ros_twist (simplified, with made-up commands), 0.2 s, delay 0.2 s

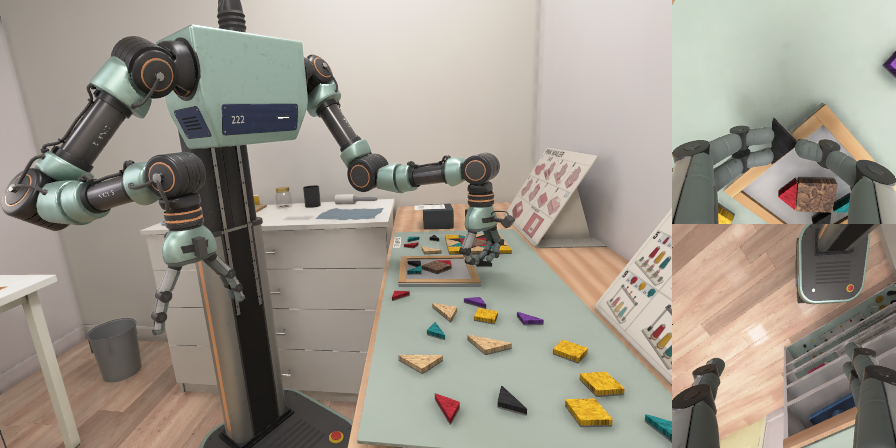R 285 -317 112, 0 0 -100, 0 100 0, 126, tips 0 -75 146, 12 74 147, -12 74 147. L 549 285 45, 0 0 -100, -29 -96 -1, 20, tips 0 19 129, 12 -18 130, -12 -18 130. Base. Camera 888 -605 390, -66 72 -24, 75 66 -8

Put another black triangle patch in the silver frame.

right_twist: {linear: {x: 0.000, y: 0.000, z: 0.000}, angular: {x: 0.00, y: 0.00, z: 0.00}}
right_gripper: {position: 0.126}
right_thumb: {thumb_x: 0.000, thumb_y: 0.000, thumb_z: 0.000}
right_index: {index_x: 0.000, index_y: 0.000, index_z: 0.000}
right_middle: {middle_x: 0.000, middle_y: 0.000, middle_z: 0.000}
left_twist: {linear: {x: -0.080, y: -0.031, z: -0.010}, angular: {x: -0.03, y: 0.02, z: 0.05}}
left_gripper: {position: 0.005}
left_thumb: {thumb_x: 0.000, thumb_y: 0.000, thumb_z: 0.000}
left_index: {index_x: 0.000, index_y: 0.000, index_z: 0.000}
left_middle: {middle_x: 0.000, middle_y: 0.000, middle_z: 0.000}
cmd_vel: {linear: {x: 0.000, y: 0.000}, angular: {z: 0.00}}
